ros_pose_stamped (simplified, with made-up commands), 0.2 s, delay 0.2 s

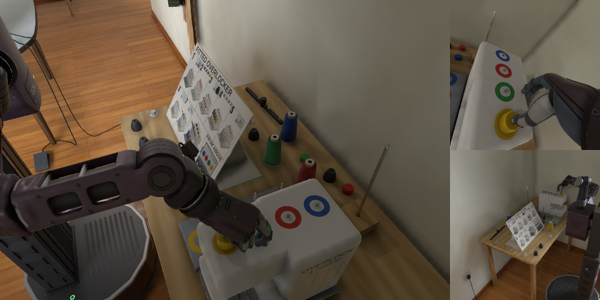R 438 -584 285, 7 -2 -100, 81 -59 7, 45, tips 13 12 105, 20 69 105, 5 69 105, -8 34 55, -18 33 50. Base. Camera 319 -825 769, 26 65 -72, 92 -39 -2
pose: {position: {x: 0.4382, y: -0.5837, z: 0.2849}, orientation: {x: 0.891, y: 0.453, z: 0.026, w: 0.027}}
gripper: {position: 0.0450}
thumb: {thumb_x: 0.0125, thumb_y: 0.0116, thumb_z: 0.1053}
index: {index_x: 0.0200, index_y: 0.0692, index_z: 0.1053}
middle: {middle_x: 0.0050, middle_y: 0.0692, middle_z: 0.1054}
ring: {ring_x: -0.0080, ring_y: 0.0335, ring_z: 0.0552}
little: {little_x: -0.0180, little_y: 0.0331, little_z: 0.0500}
base: {forward: 0.0000, left: 0.0000, turn_left: 0.000}

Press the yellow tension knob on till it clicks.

pose: {position: {x: 0.4394, y: -0.5665, z: 0.3052}, orientation: {x: 0.883, y: 0.468, z: 0.026, w: 0.032}}
gripper: {position: 0.0516}
thumb: {thumb_x: 0.0132, thumb_y: 0.0071, thumb_z: 0.1052}
index: {index_x: 0.0200, index_y: 0.0693, index_z: 0.1053}
middle: {middle_x: 0.0050, middle_y: 0.0694, middle_z: 0.1054}
ring: {ring_x: -0.0080, ring_y: 0.0333, ring_z: 0.0547}
little: {little_x: -0.0179, little_y: 0.0331, little_z: 0.0501}
base: {forward: 0.0000, left: -0.0001, turn_left: 0.000}
